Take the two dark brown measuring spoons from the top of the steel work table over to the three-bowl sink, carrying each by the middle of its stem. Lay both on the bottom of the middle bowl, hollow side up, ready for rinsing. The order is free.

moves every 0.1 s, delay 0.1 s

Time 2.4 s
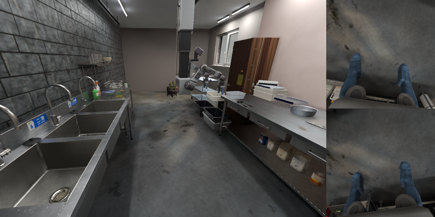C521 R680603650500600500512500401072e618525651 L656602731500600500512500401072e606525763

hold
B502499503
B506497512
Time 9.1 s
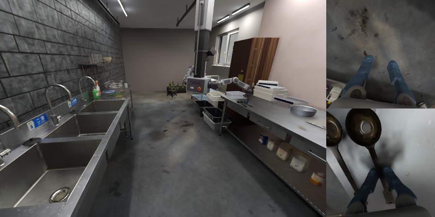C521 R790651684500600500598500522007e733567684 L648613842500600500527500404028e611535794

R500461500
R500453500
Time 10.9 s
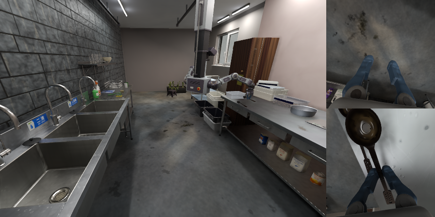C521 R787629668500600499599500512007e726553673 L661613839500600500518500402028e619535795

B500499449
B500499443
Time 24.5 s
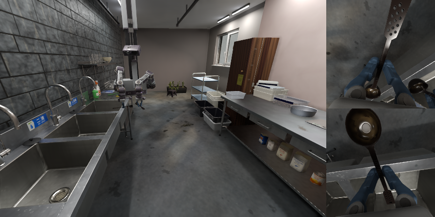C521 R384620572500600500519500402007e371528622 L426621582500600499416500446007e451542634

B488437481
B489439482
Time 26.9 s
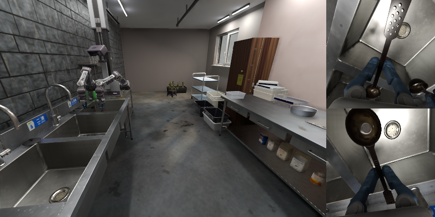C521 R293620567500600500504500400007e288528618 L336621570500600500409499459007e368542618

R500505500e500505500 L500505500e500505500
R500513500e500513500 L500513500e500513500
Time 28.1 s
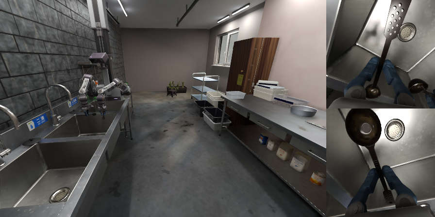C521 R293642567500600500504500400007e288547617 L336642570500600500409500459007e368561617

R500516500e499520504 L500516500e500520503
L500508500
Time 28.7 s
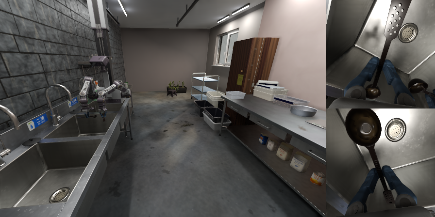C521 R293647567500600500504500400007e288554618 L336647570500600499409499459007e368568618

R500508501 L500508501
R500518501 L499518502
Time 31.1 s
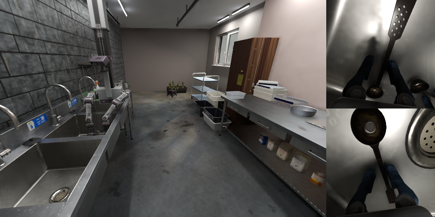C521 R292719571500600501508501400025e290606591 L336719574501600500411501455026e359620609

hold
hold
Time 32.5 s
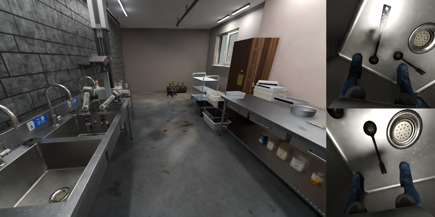C521 R292681567500600498508498400072e290573601 L334681572499600499411499455072e366588608

R500435501 L500435500
R500447501 L501446501
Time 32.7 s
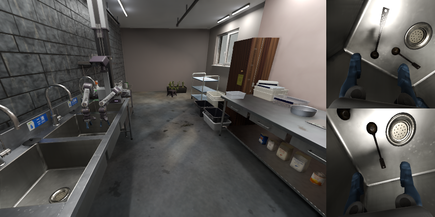C521 R292670567500600498508498400072e290566606 L334671572499600499411499455072e367581611

R500460502 L500459501
R500475501 L500475501
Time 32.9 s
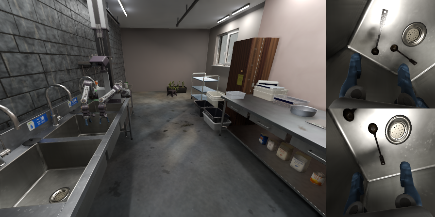C521 R292663567500600499508499400072e289562610 L334663572499600499411499455072e368577613

R500487501 L500487500
hold
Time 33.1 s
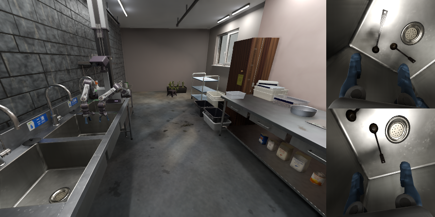C521 R292660567500600499508499400072e288560611 L334660573499600500411499455072e368575613

hold
hold
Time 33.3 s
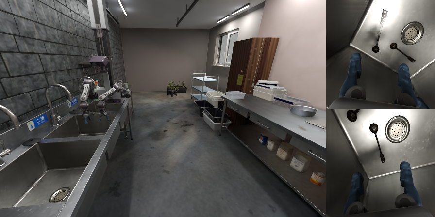C521 R292660567500600499508499400072e288560612 L334660572499600500411499455072e368575614

hold
hold
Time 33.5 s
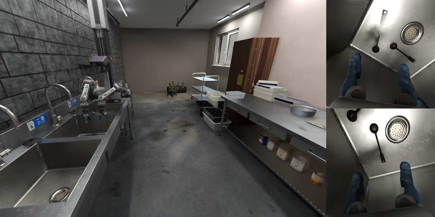C521 R292660567500600499508499400072e288560612 L334660572499600500411499455072e368575614

hold
hold
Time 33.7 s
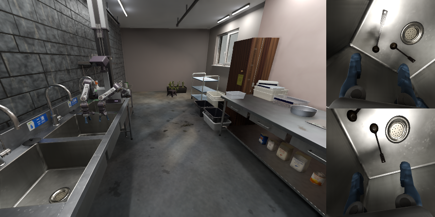C521 R292660567500600499508499400072e288560612 L334660572499600500411499455072e368575614

hold
hold
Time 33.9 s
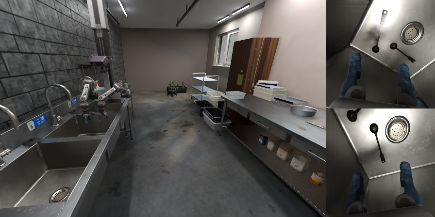C521 R292660567500600499508499400072e288560612 L334660572499600500411499455072e368575614

hold
hold
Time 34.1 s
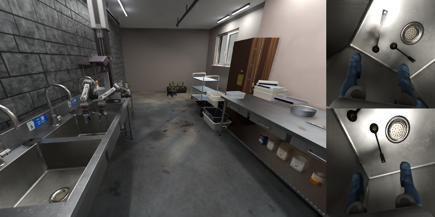C521 R292660567500600499508499400072e288560612 L334660572499600500411499455072e368575614

hold
hold
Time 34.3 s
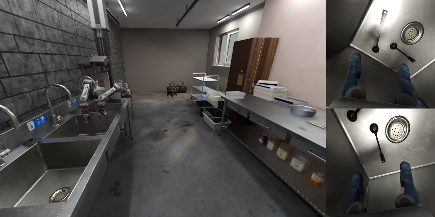C521 R292660567500600499508499400072e288560612 L334660572499600500411499455072e368575614

hold
hold
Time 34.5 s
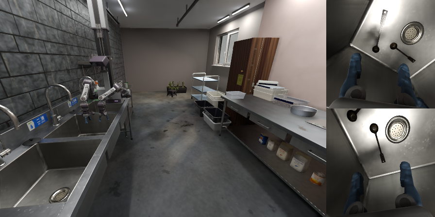C521 R292660567500600499508499400072e288560612 L334660572499600500411499455072e368575614

hold
hold
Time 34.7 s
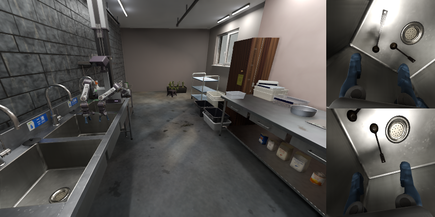C521 R292660567500600499508499400072e288560612 L334660572499600500411499455072e368575614

done
